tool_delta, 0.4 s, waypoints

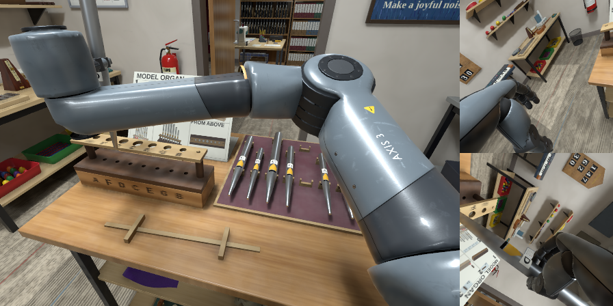R -277 93 496, 18 12 97, -98 -1 19, 22, tips 17 29 123, 25 68 124, 6 68 124, -13 42 57. L -573 187 91, 0 100 1, 69 1 -73, 68, tips 17 -4 124, 27 -89 125, 6 -89 125, -13 -40 66. Base. Head -25 33. Camera 474, 0 54 84, 100 0 0

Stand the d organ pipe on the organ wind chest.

R501538530499484498485t503526491i499487496m500487495r500500500 L500500500500500500499t500500500i500499500m500500500r500500499 B500500500 E501500
